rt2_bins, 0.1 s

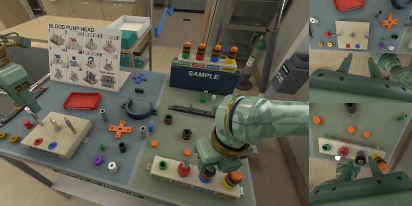R 329 -131 958, 0 0 -100, 28 -96 0, 45. L 398 366 1083, 0 0 -100, -35 -94 0, 47. Base. Head 5 45. Camera 151 7 1366, 70 6 -71, 9 -100 0

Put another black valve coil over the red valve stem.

0 142 132 129 128 128 117 144 128 128 128 128 128 128 146 128 128 128 128 128
